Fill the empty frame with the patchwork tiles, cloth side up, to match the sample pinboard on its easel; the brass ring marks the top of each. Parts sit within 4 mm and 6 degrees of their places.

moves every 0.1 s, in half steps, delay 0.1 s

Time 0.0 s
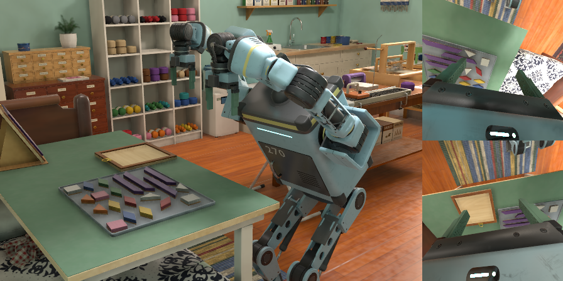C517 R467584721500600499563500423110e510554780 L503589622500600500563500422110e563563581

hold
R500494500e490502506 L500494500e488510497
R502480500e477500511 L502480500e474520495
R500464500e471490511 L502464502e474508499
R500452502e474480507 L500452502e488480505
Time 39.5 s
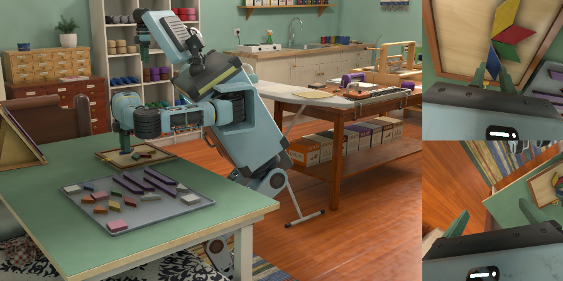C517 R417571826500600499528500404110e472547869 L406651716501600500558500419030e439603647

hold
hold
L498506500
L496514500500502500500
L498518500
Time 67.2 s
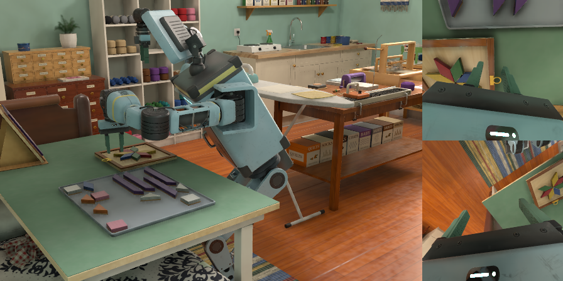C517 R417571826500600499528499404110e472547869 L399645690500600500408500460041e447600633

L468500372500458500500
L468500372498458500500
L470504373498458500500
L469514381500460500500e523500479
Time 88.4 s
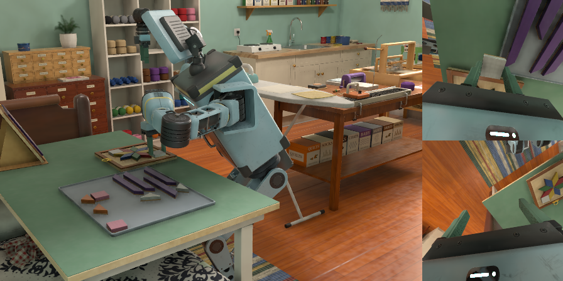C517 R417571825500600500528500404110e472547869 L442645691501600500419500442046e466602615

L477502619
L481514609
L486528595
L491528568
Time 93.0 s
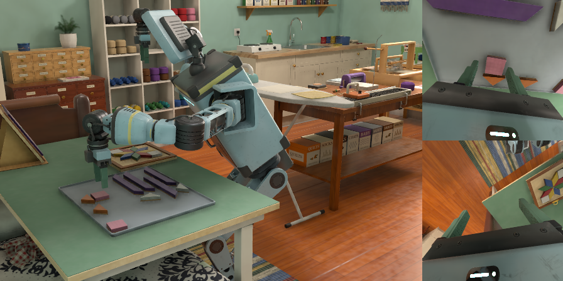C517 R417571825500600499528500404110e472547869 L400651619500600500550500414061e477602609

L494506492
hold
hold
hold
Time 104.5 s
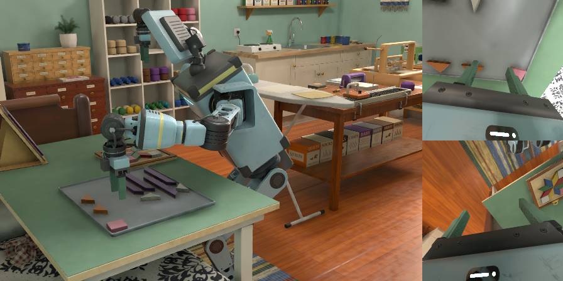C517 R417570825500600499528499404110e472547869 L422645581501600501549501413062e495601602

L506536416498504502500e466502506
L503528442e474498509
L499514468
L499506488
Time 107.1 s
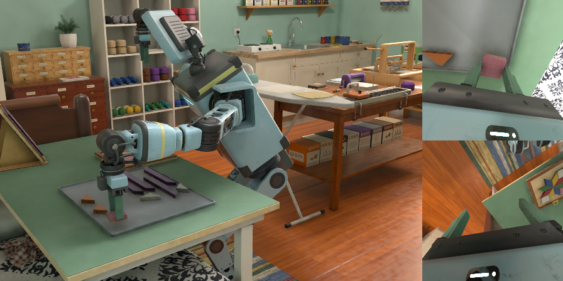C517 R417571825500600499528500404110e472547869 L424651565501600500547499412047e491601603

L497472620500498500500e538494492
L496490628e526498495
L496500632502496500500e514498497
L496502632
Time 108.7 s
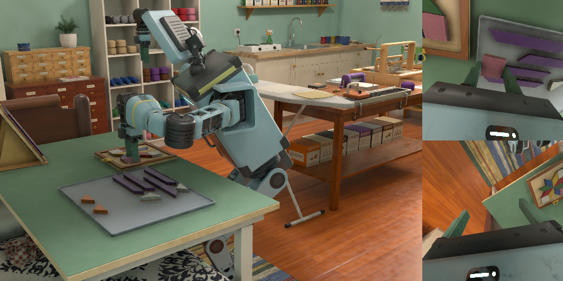C517 R417570825500600499528500404110e472547869 L420645671500600500554500416047e467602614

L498502632500496500500
L496500630502496500500
L496500630
L496500630502498500500e435492603
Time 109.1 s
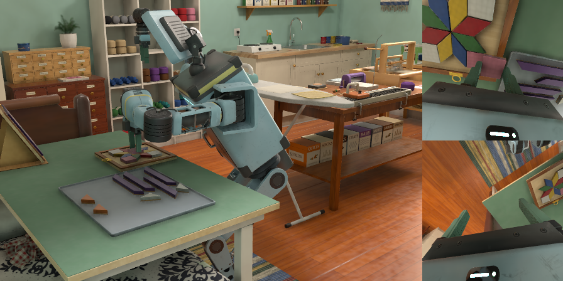C517 R417571826500600500528500404110e472547869 L419645703500600499556499417047e448601632

L496500630e443488612
L496500628500498500500e453492614
L497512618e465502607
L497526604502498502500e476510595
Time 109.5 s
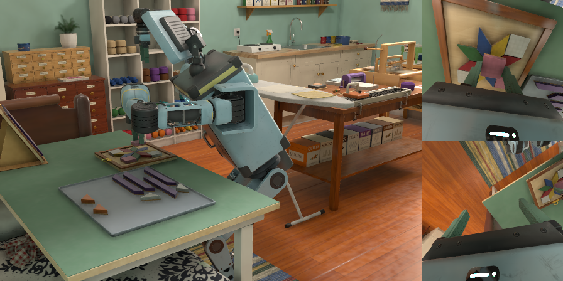C517 R417570826500600500528500404110e472547869 L418645731501600500557499418047e435600656

L499530576502498502500
L498522548
L497510522
hold
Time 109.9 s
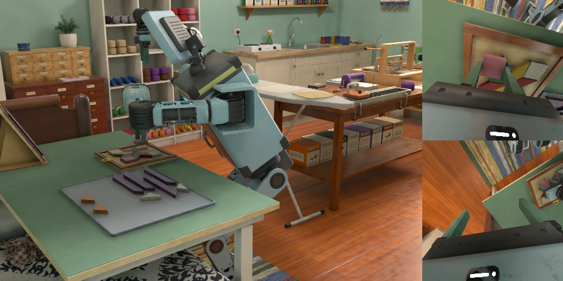C517 R417571826500600499528500404110e472548869 L418649747501600500558499418047e431602672

hold
hold
L500500500
L500504500
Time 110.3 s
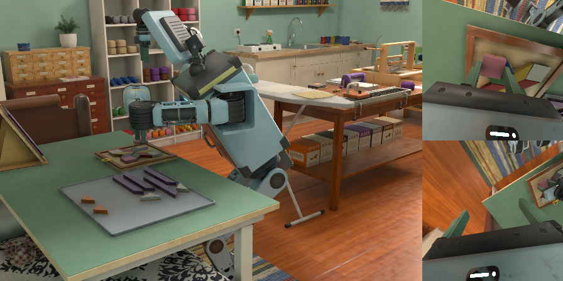C517 R417571826500600499528500404110e472548869 L418650749500600500558500418047e431602673

L500510500
L500516498
L502518498
L500516498
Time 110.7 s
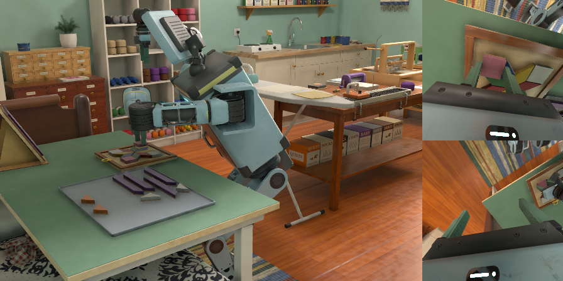C517 R417571826500600499528499404110e472548869 L418653749500600500558500418047e431603673

L498514496
L496510496
hold
hold
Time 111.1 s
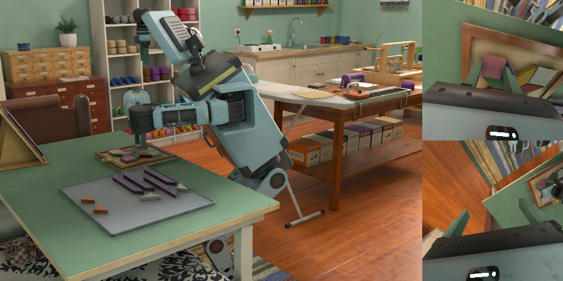C517 R417571825500600499528499404110e472548869 L417655748500600500558500418047e431605672

hold
L500500500500498500508
hold
L500500500500500500500
hold
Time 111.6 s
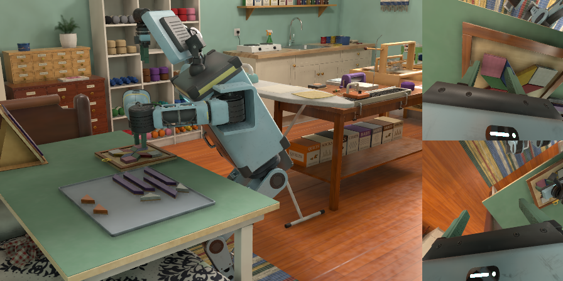C517 R417571826500600499528499404110e472548869 L417655748500600500558500419055e431605672

L500492500
L500476500
L498466490500504500500
L495464472500510500500
L489466443500518500500
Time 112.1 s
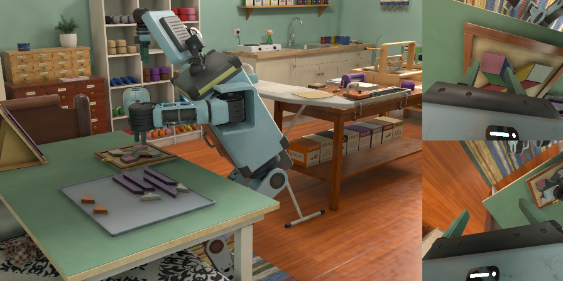C517 R417571826500600499528499404110e472548869 L417652748500600500558500418055e431603672

L480472409500528500500e518482421
L475480387500536500500e529486399
L476490377500540498500
L476498377498540498500
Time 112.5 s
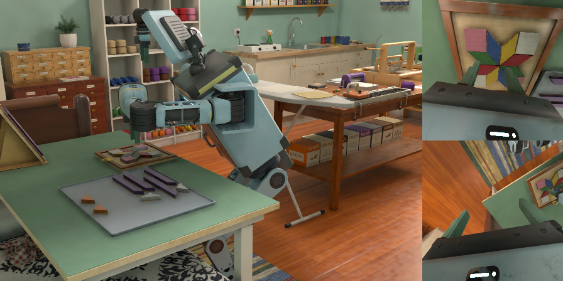C517 R417570826500600499528499404110e472547869 L413645730500600501540501408055e435600656

L476500377498540500500
L476500377500540500500
L476500377500540500500
L474500377498540500500e555496428
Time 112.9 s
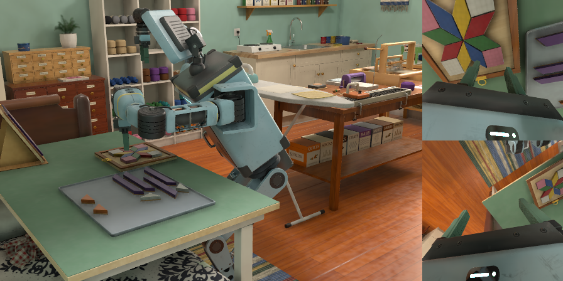C517 R417571826500600499528499404110e472547869 L408645703500600501511501401055e445601636

L474500377498542500500e555494436
L475500379500542500500e552500446
L476500377500540500500e546500456
L474500377498540500500e544496462
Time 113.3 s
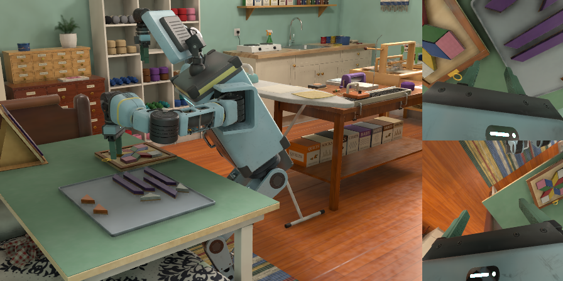C517 R417570826500600499528499404110e472547869 L403645676500600501481501402055e457601622

L474500377498542500500e537496470
L474498377498542500500e533496475
L476500377500540500500e527498481
L476502377500540500500e519498487
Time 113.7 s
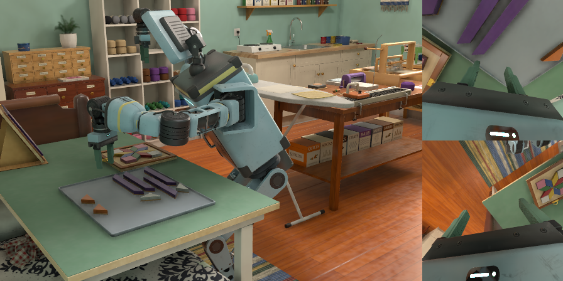C517 R417570826500600499528499404110e472547869 L397645649501600500452501412055e466600615

L475506379498540502500e508496492
L475516385498540502500
L477528395498536500500
L482536415498528500500
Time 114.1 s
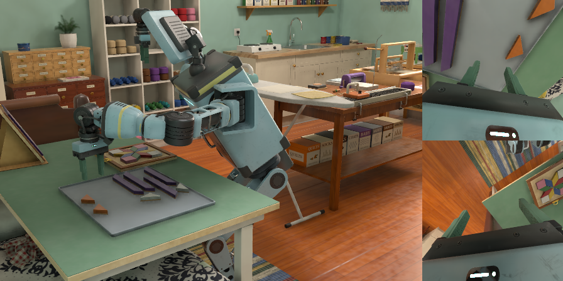C517 R417571826500600499528499404110e472547869 L392646623500600500429500430055e468600613

L487528443500520502500
L491516468500512502500
L497508488498506500500
hold
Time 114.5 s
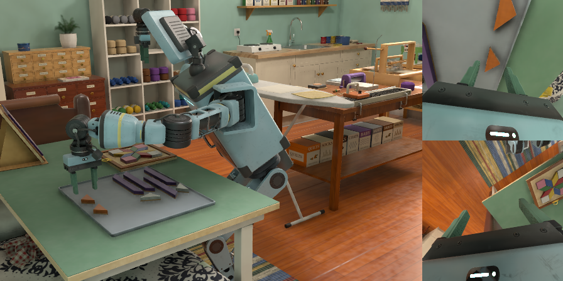C517 R417571825500600499528500404110e472547869 L390652609500600501419500442055e467602615

hold
hold
L500514500500500500492
L498528500
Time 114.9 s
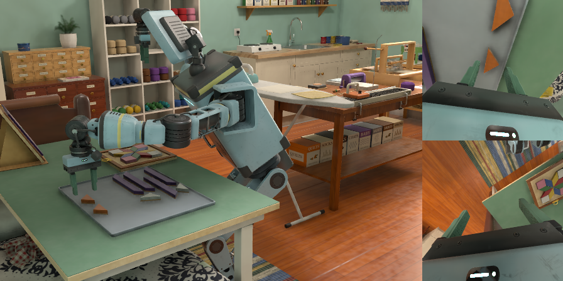C517 R417571826500600499528499404110e472547869 L390652609500600500418500443055e466602615

L500532500
L500526502
L500514500
L500504500
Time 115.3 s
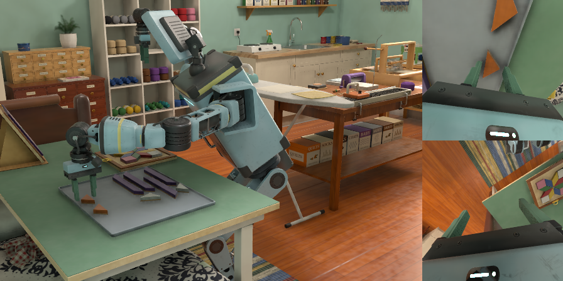C517 R417571825500600499528500404110e472547869 L389658609500600500418500443047e466605615

hold
hold
L500500500500500502482
hold
hold
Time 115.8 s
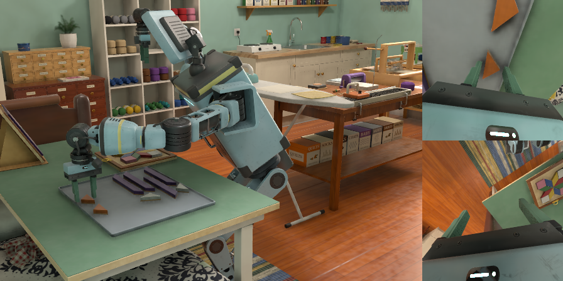C517 R417571826500600499528499404110e472547869 L389659609500600500418500443047e467605615

hold
hold
hold
L500498500
L500482500
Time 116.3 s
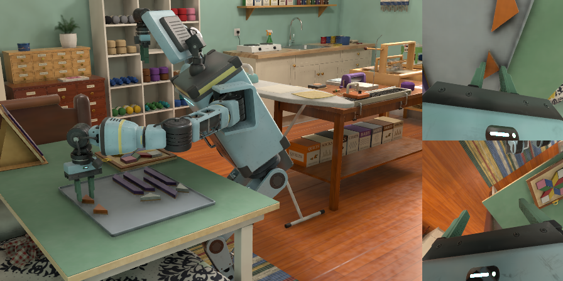C517 R417571826500600499528499404110e472547869 L389659609500600500418500443031e467605615

L500466504
L507458520e506478494
L514460543e512478491
L525458577
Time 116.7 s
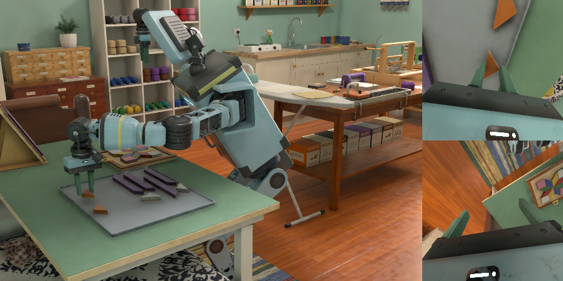C517 R417570825500600499528500404110e472547869 L390653611499600500418499443031e467603614

L531458606
L537472618500498498500
L538490624
L538500628e488500507
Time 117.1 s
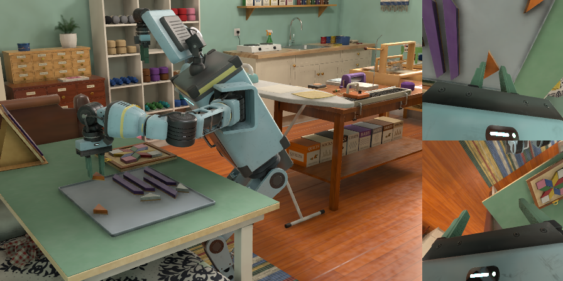C517 R417571826500600499528499404110e472547869 L396645631499600499418499442031e470600612

L538502628e479498513
L538500630e475500517
L538500628e463502526
L538502630e457502532
